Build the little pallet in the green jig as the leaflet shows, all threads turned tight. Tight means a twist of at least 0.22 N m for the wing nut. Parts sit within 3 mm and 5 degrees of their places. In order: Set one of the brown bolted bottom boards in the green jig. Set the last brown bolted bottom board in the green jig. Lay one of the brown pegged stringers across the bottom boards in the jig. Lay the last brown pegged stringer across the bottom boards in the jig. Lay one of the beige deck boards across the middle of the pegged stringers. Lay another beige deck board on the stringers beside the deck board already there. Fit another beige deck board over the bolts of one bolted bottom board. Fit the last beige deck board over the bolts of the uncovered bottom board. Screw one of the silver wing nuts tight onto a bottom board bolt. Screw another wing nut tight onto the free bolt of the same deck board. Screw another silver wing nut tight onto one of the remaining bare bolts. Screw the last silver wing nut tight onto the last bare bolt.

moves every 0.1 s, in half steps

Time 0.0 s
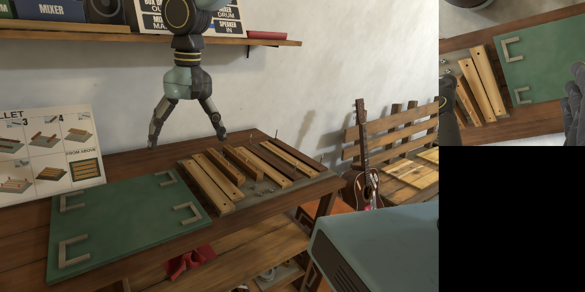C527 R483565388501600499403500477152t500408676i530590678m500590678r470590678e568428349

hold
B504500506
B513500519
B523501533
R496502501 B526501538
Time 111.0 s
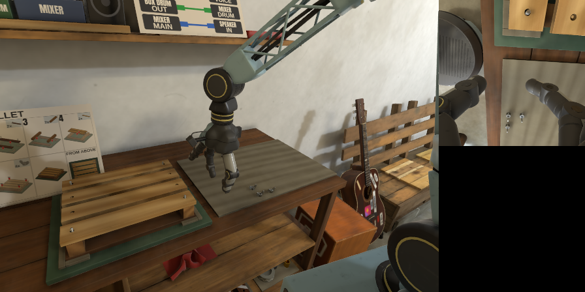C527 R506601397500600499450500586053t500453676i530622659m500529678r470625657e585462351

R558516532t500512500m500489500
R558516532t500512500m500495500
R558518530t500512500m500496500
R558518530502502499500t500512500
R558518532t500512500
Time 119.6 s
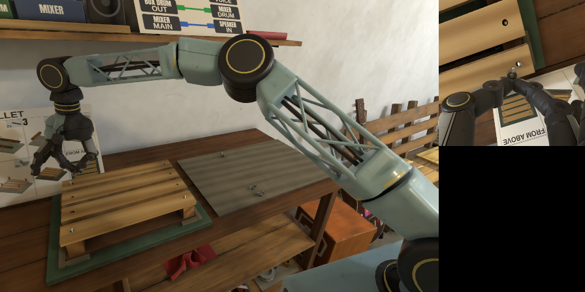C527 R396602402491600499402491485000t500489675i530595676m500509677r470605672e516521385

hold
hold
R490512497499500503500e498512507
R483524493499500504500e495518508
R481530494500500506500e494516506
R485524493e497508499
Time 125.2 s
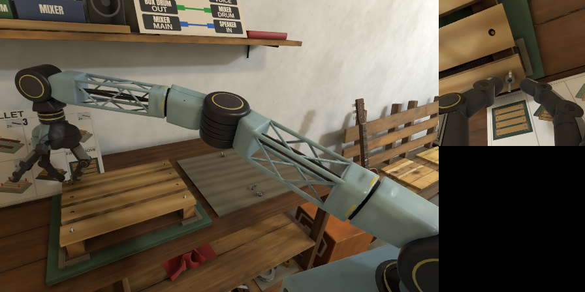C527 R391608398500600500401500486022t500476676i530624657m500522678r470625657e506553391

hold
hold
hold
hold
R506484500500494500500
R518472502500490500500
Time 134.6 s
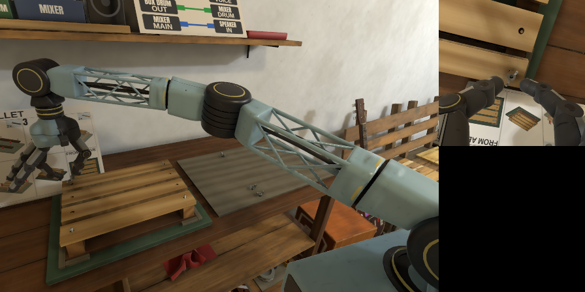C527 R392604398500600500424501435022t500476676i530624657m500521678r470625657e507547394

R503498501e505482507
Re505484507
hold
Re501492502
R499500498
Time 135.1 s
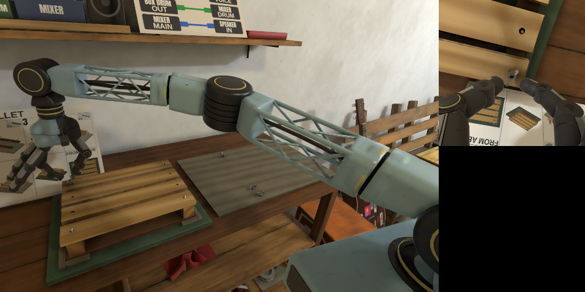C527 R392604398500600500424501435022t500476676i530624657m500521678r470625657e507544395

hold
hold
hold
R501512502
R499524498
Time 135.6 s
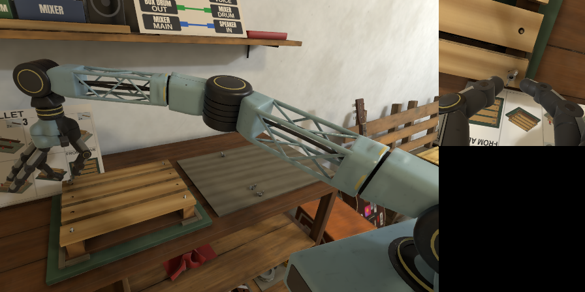C527 R392605398500600500424501435022t500476676i530624657m500521678r470625657e507543395

R505522479498496501500
R510506458499492503500e513502519
R497496450501490502500e497502499
R475498456500490500500
R455502480499490498500
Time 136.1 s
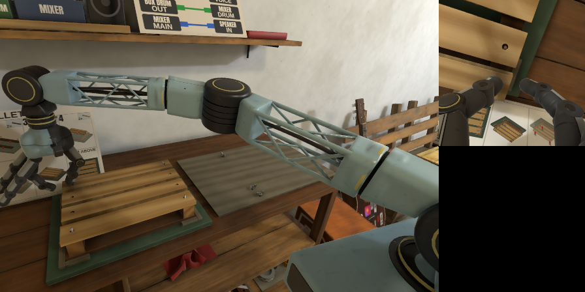C527 R389607389500600500428500430023t500475676i530624657m500521678r470625657e506545394

R451498507500490500500
R469484520500492500500
R497474522501490502500t500502500
R529476534501490502500
R546490545501490502500e545494560
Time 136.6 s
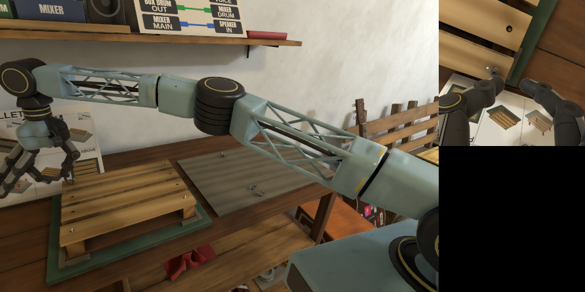C527 R388603395500600500434500425021t500477676i530624657m500521678r470625657e502543388

R536514534500490500500t500499500e537510548
R519528512500490500500
R518520481500490500500
R524508461500490500500
R509500450500490500500
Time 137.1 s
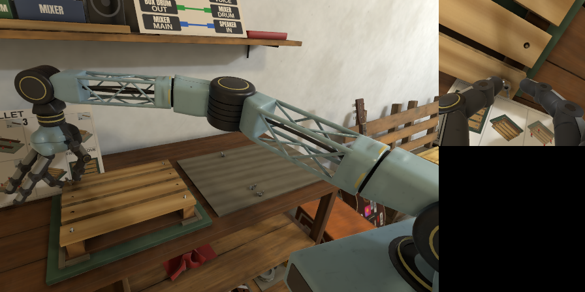C527 R394607393499600500441500419023t500475676i530624657m500521678r470625657e510544398

R484500450499490498500
R457500469499490498500t500502499e456514450
R449496495499492498500t500504499
R466486512500492500500
R490476520501490502500
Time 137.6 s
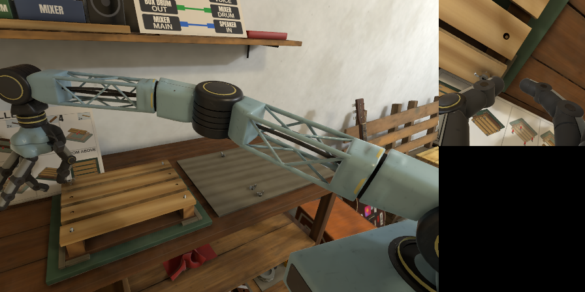C527 R386606389500600500448500415021t500477676i530624657m500521678r470625657e501546388

R521478539501490502500
R536490553500490500500
R528512543500490500500t500499500
R517524517500490500500
R520522484500490500500e520512527
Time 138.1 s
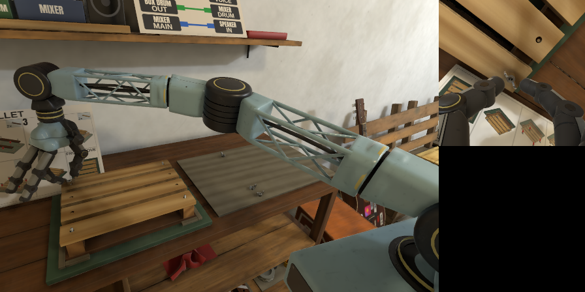C527 R391607397500600500456500410021t500477675i530624657m500521678r470625657e507545395

R528510466500490500500e529504532
R520500455500490500500e514500516
R496498448500490500500
R464500460499490498500t500501500
R450498484499492498500t500502500
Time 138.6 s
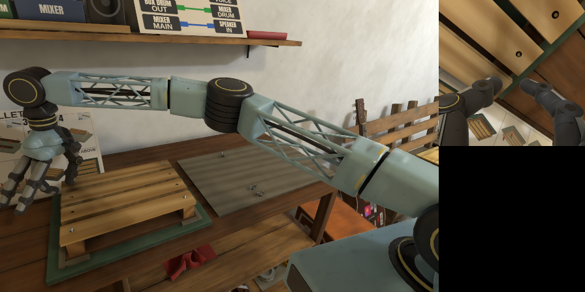C527 R391607388500600500464500407024t500475676i530624657m500521678r470625657e508545396

R463486503500492500500t500503500
R487476517501490502500
R513476542501490502500t500501500
R523490558500490500500e522502526
R519514546500490500500t500499500
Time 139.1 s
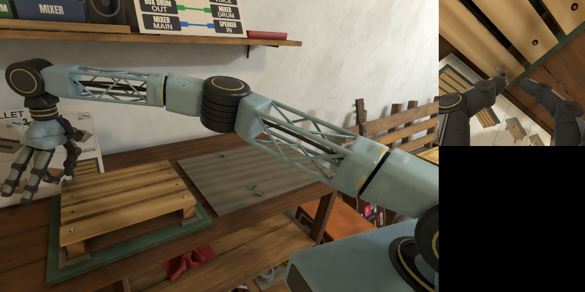C527 R391604396500600500472500404021t500478676i530624657m500521678r470625657e506544393

R514528521500490500500
R523520492500490500500t500499500
R535508474500490500500
R527500458500490500500e524498525
R506498447500490500500e501502502
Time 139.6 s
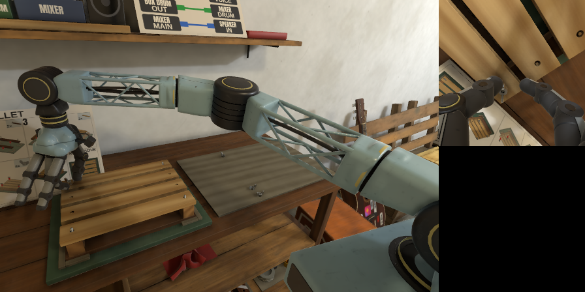C527 R396608392499600500481500402024t500475676i530624657m500521678r470625657e512545400

R473500455499490498500e474506469
R455498476499490498500e454508449
R463486497498490501500t500503499e464500460
R481476513500490500500
R505478543500490500500
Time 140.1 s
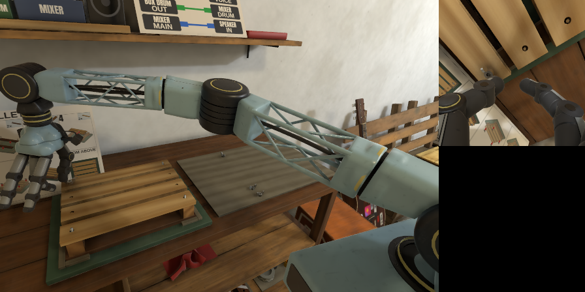C527 R390604389500600500489500401021t500477676i530624657m500521678r470625657e505545393

R511492560500490500500
R510514550500492500500t500499500
R508526523501492502500
R524520496501490502500e527512535
R541508483500490500500e542504544
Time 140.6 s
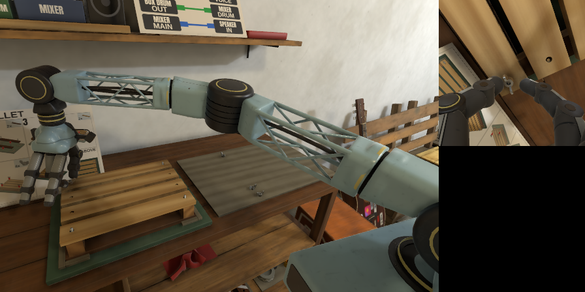C527 R394608396500600500498500400022t500476676i530624657m500521678r470625657e509546397

R536500466500490500500e531500533
R515500448500490500500t500501500e508500510
R482502451499490498500
R462498465499490498500t500503500
R464486488498490501500t500504499
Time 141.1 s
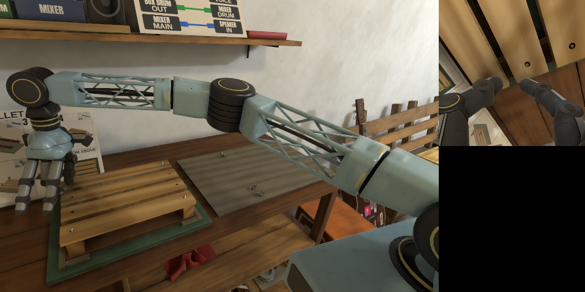C527 R393607387500600500506500400023t500476676i530624657m500521678r470625656e509545398

R477476508498490501500
R494478543500490500500t500501500
R498490560500490500500t500499500e499506498
R499514551500490500500
R505528526500490500500
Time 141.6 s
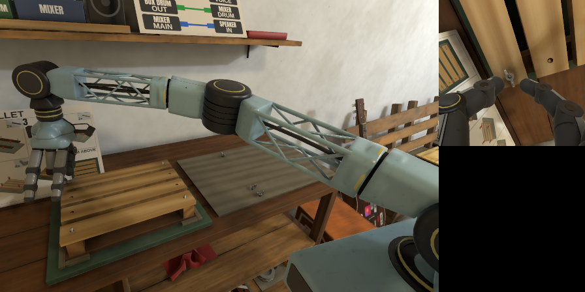C527 R391606397500600499515499401021t500477676i530624657m500521678r470625657e507546395

R523520500503490501500
R543508489503490501500
R544500474500490500500
R526500454497490499500e522500520
R492500448499490498500e489506487
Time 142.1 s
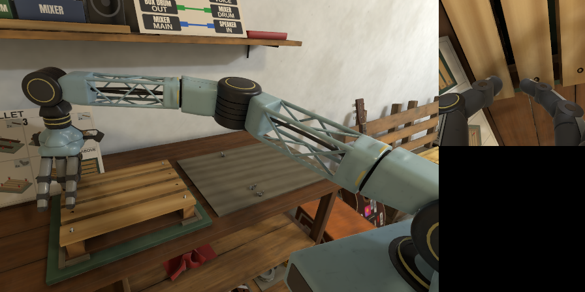C527 R399608391500600500524500403024t500474676i530624657m500521678r470625656e514545403

R469498460500492500500
R467486480500490500500t500503500
R479474506500490500500t500503500
R485476540500490500500
R486490560500490500500t500499500
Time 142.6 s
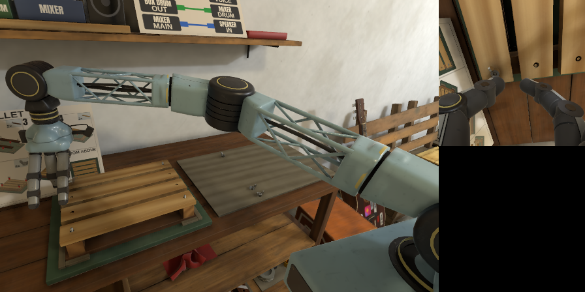C527 R393604392500600500531500405021t500478676i530624657m500521678r470625656e508544397

R490514548500490500500
R500526523500490500500e502520506
R524520506501490502500e525518534
R545510501501490502500
R549500482500492500500
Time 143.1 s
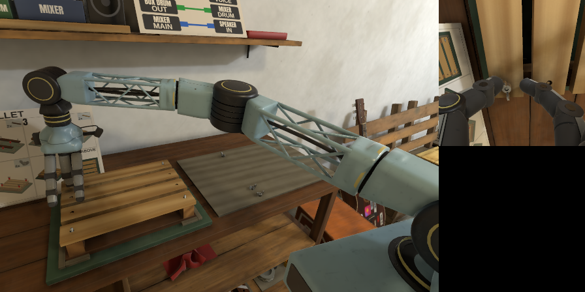C527 R397608397499600500540500408023t500475676i530624657m500521678r470625656e512547401

R534498460500492500500
R500500447499490498500
R477502453499490498500t500503499e475504473
R476500468e473508473
Rt500503500
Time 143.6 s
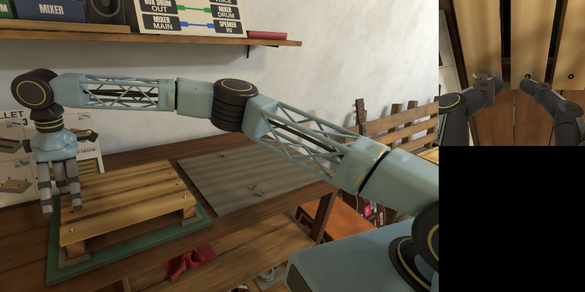C527 R397608387500600500545500411022t500477675i530624657m500521678r470625656e512546401

hold
hold
R496486506498496501500t500499500
R491472516500492500500
R480474539500490500500
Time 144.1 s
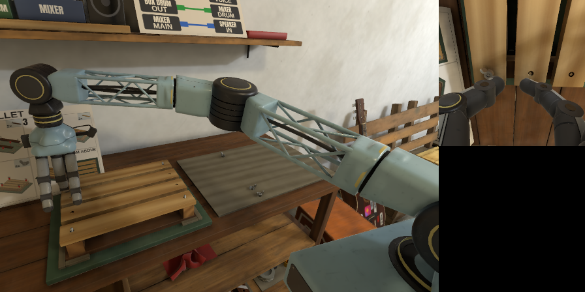C527 R395605389500600500549500413021t500477676i530624657m500521678r470625656e511545399

R475492554500490500500
R480514545500490500500
R496526523503490501500e496520501
R520522510503490501500e523516528
R543510508501490502500e544504550
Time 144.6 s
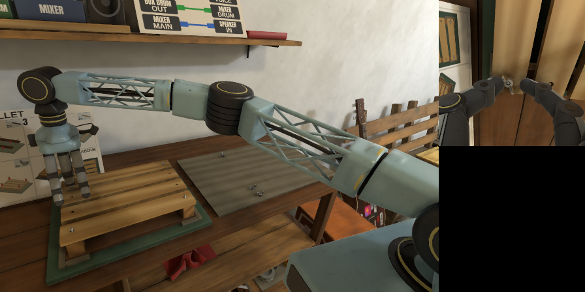C527 R394609397500600500556500417022t500476676i530624657m500521678r470625656e509547398

R551498494500490500500e547496549
R542498470500490500500
R512502451500490500500
R487498452499490498500t500503499
R478484470497490499500
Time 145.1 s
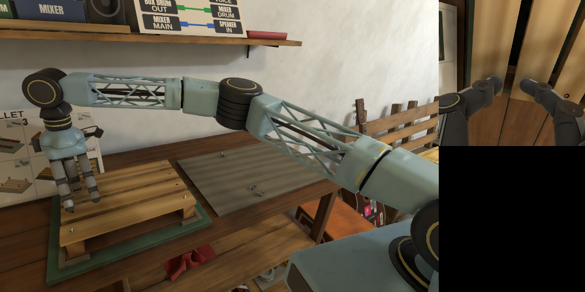C527 R399608389500600500563500422022t500476676i530624657m500521678r470625656e515546404

R476474494498490501500t500503499
R471478532500490500500t500501500e473500472
R465492549500490500500t500500501e466506465
R471516538500490500500t500499501e474514475
R491526522500492500500t500499500e494514494
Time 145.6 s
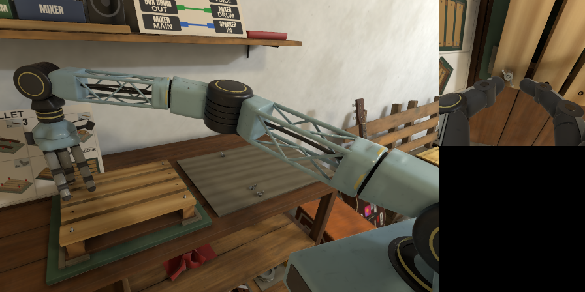C527 R392607396500600499570499428021t500477676i530624657m500521678r470625656e508546397

R519520517503492501500e517512524
R541508519503490501500
R553500504501490502500
R548498480500490500500
R522500454499490498500
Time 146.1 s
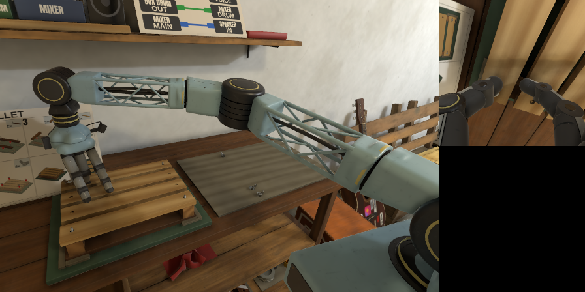C527 R402608396499600501576501435024t500474676i530624657m500521678r470625656e517546406

R496498448499490498500t500501500m500498500e488504490
R483486464m500499500
R478476493t500502499i500499501m500498499r500498502
R464478530t500501500i500498501r500497503
R453492553m500498500r500497503
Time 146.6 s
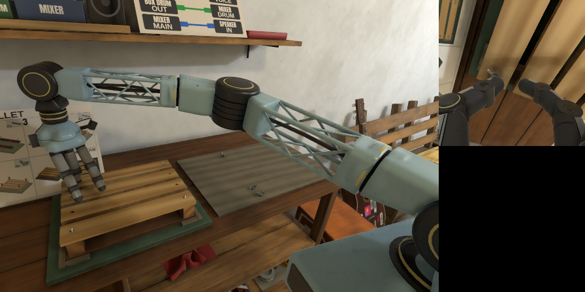C527 R396605394500600500578500437019t500477676i530623659m500519677r470623658e512545401

R464502541i500498502m500499500r500497503
R485500516t500502500i500503498r500502498
Rt500501500i500502499r500502498
Rr500501499
Rt500502500m500498500r500503497
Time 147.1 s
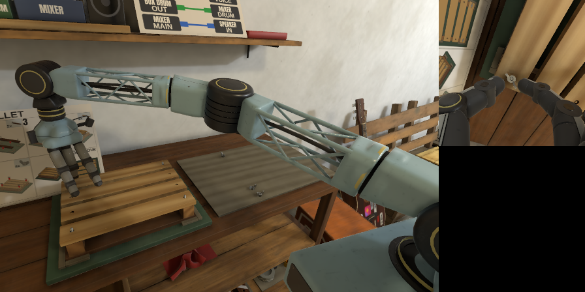C527 R392605398500600500578500437018t500478676i530624658m500519678r470621660e508545396

Rt500501500m500499500r500503497
Ri500499501r500502498
R500508500t500502500i500501499r500504497
R499524498t500504499i500499500m500494498r500503497e501522504
R501530497500514500500t500501500i500500499m500500501r500504496
R501520497500542500500t500503499i500501499m500496499r500501499
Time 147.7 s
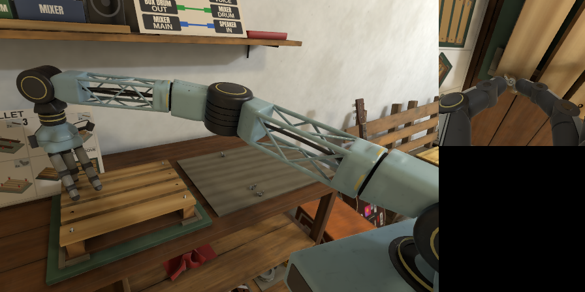C527 R392609397500600500576500435011t500481675i530620661m500515677r470623658e508548397

R502502499500568500500t500510497i500501499m500486495r500496504
R500498500498582501500t500520491i500499501m500471485r500493506e501456491
R500500500498588501500t500527487i500495504m500465480r500493506e503428484
R500498500500592500500t500522489i500493505m500473485r500492506e501414472
R501502502500594500500t500513495i500493505m500479489r500492506e498420467
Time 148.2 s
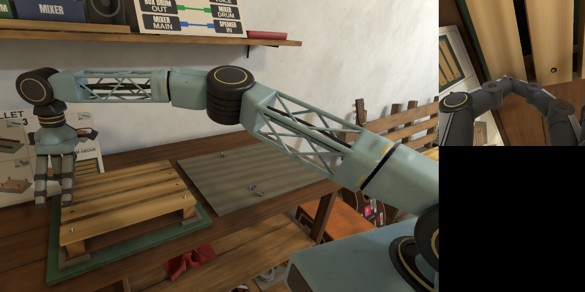C527 R392609397500600500516500401000t500490672i530615665m500506674r470616664e508536394

R501500504498594501500t500508497i500493505m500485493r500492506
R503500503498592501500t500505499i500492505m500490496r500492505
R503502503498590501500t500502499m500494497r500494504
R504504501500590500500t500499501m500497499
R504504501500590500500t500496502i500496502m500501500r500496502
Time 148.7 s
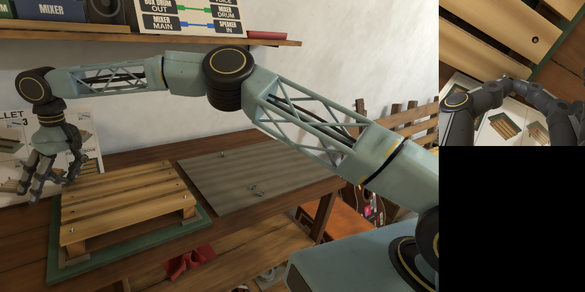C527 R392609397500600500440500420000t500490672i530604672m500509676r470606671e507527389

R504506501498588501500t500495502i500498501m500502500r500499500
R504506501498582501500t500494502i500500499m500501500r500502499e501492497
R506508498498568501500i500503498r500502498
R504508499499550498500t500497502i500504497m500494498r500502498
R503510497499526498500t500501500i500502499m500487495r500502498
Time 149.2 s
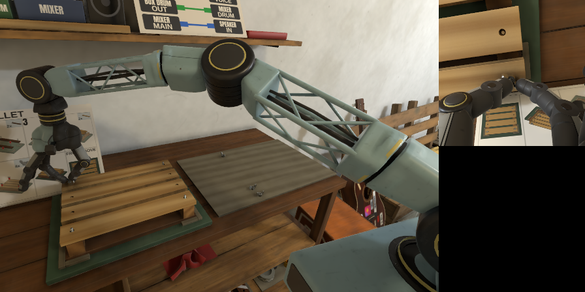C527 R392608398500600500404500471003t500489672i530605671m500516677r470605671e507524387

R503510497t500506498i500498501m500479491r500498501
R505510496498502501500t500507497i500494503m500478490r500493504
Ri500492504m500479491r500492505
Rt500506498i500493503m500481492r500493504
R500500500500500500500i500495502r500495502
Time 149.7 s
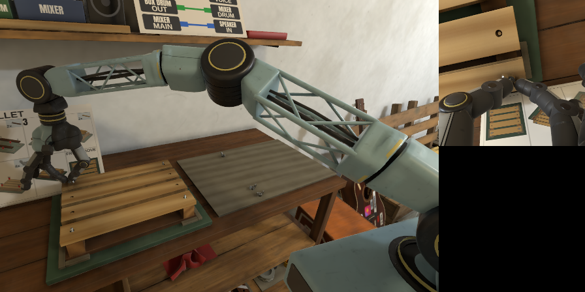C527 R392608398499600500403499475002t500490672i530598674m500514677r470599675e507524387

Ri500497502
Rr500497501
Rm500484493
hold
R500500500500500500500
hold
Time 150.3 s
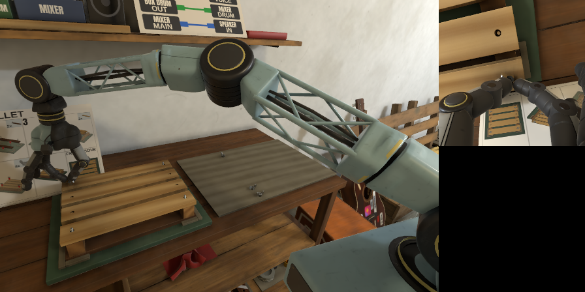C527 R391608398499600500403500474000t500488673i530595676m500511676r470595676e506524387

hold
Rt500508496i500499500m500486494
R500500500500500500500
hold
Rt500510496m500485494
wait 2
R504506499500498500500t500505498m500493497
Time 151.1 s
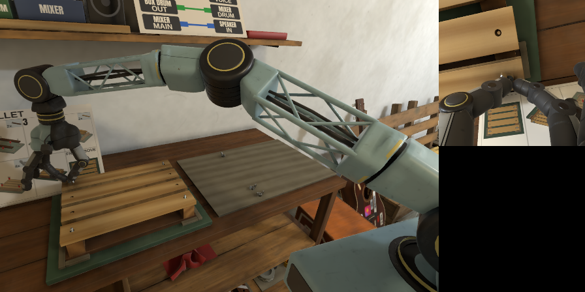C527 R391608398500600500404500473000t500488674i530594676m500511677r470595676e506524386

R508512497499492498500t500500499m500500499
R508508497499484498500t500499500m500501500
R505500496499476498500t500497501
R503488497500478500500t500496501m500499500
R504476499500486500500t500497501
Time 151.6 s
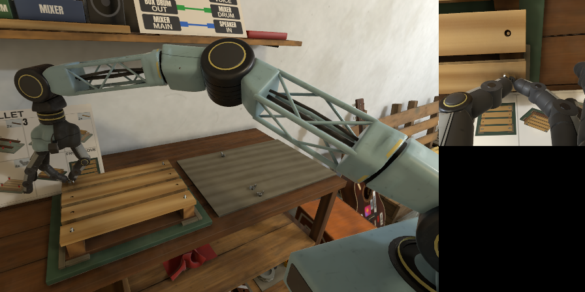C527 R392607397500600501409500459002t500488673i530594676m500513677r470595676e507524387

R510466503498492501500t500494501m500502500
R520464508t500494502i500514493m500504501r500514492
R551474522t500494502i500520489m500505501r500520489
R580488533t500495502i500522486m500504501r500520488e575450556
R603496544500498500500i500516489r500516489e594444566
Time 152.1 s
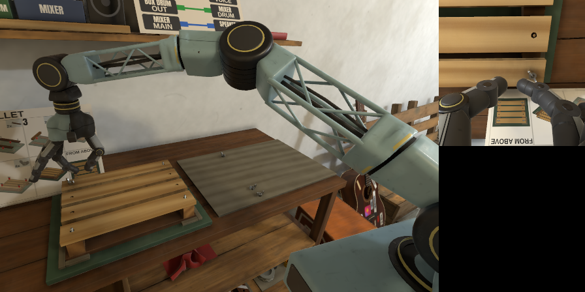C527 R404601402499600500410500456014t500481675i530615665m500518678r470615665e516515393

R609496548t500497501i500511491r500511492e597448563
R611496547i500506495m500501500r500507494e599450556
R613498546499498498500i500502498r500503497e598454547
R613498548m500501500r500503497e598456541
R611498549i500505496e596460535
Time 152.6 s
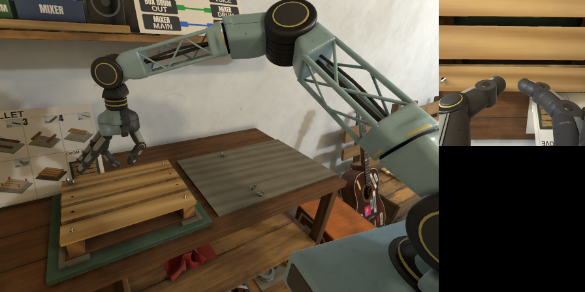C527 R432600414499600501411500455017t500479676i530621660m500519678r470621660e542502406

R610498552497498499500e594466532
R606500553i500503497e592470526
R606504557499498498500e590476525
R603506561e587482522
R600510566499498498500e584488521
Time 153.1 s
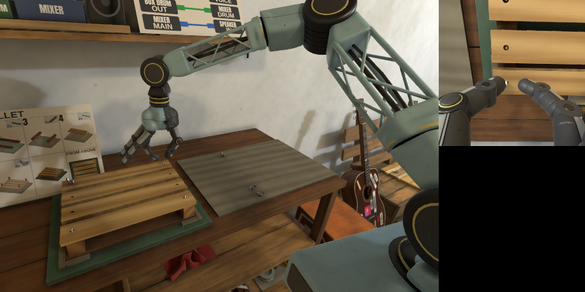C527 R459601428499600500412500453017t500479676i530625657m500519678r470622659e566494413

R597512569e579492518
R593514575499498498500e575498520
R590516578e569506520
R584520585500498500500e563512520
R578524587e556518520
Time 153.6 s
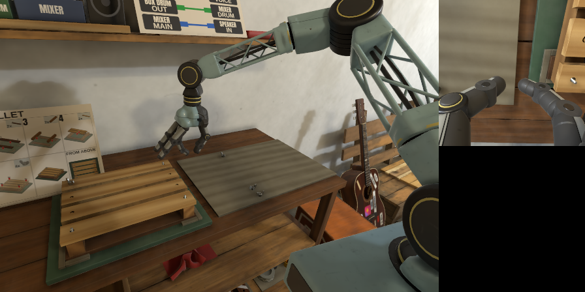C527 R482605448499600500413499451017t500479676i530625657m500519678r470622659e585494418

R573528590e549526523
R568530593499498498500e540532524
R564532596e535536526
R561532599502498499500e532538524
R561534599e528540524
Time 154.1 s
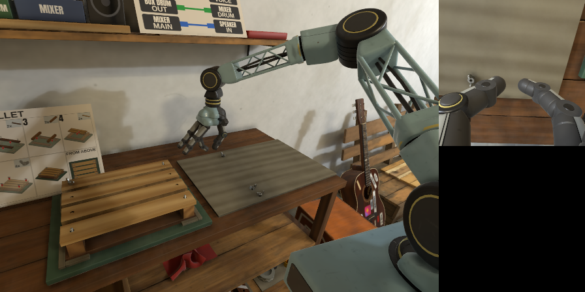C527 R498613472500600499413499450017t500479676i530625657m500519678r470622659e596503424

R561532597e525542523
R554530589502498499500e520540520
R548530578e516540520
R532530552
R518528525
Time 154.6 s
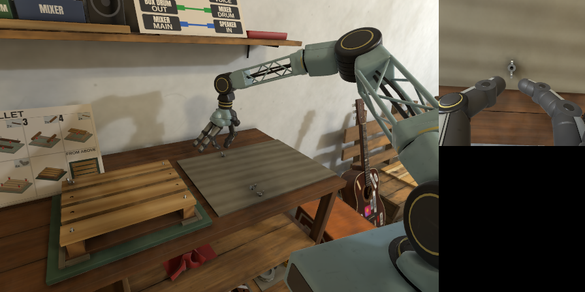C527 R510621491500600499414499449017t500479676i530625657m500519678r470622659e601513430

R505518507
hold
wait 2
R499500498
hold
R499500498
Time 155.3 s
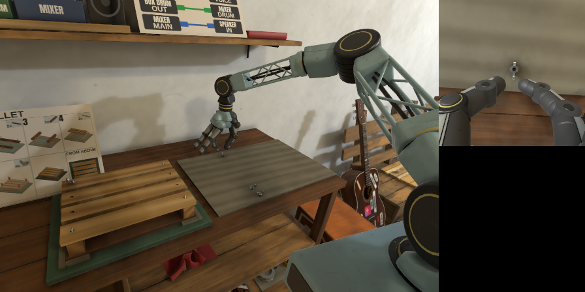C527 R510623491500600500414500449017t500479676i530625657m500519678r470622659e601514430

hold
hold
R495514498500498500500t500501500m500499500r500502498
R492526496t500505498i500498502m500493497r500501499
R493534498t500501500i500501500m500499500r500502498
R498528501t500504499i500499501m500496499
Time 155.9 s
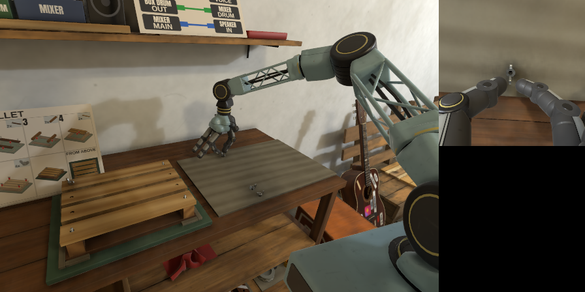C527 R509628491500600500414500449012t500481675i530625657m500516677r470621660e599516431

R500516500t500508497i500496504m500489496r500499500
R500506500t500499500i500500499m500501501r500505496
Rt500497501i500502498m500505502r500503497
Rt500495502m500508503r500503497
Rm500503501r500505496
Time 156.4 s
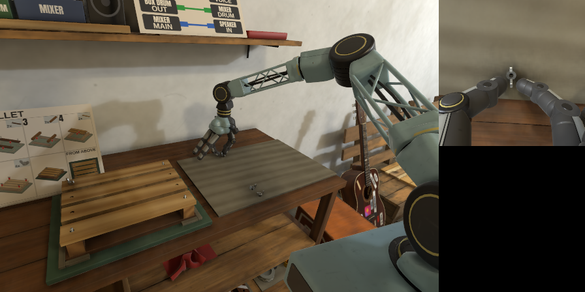C527 R509629491500600500414500449013t500481675i530624657m500517678r470619662e599517431

Rt500499501r500503497
hold
Rr500505496
Rr500503497
hold
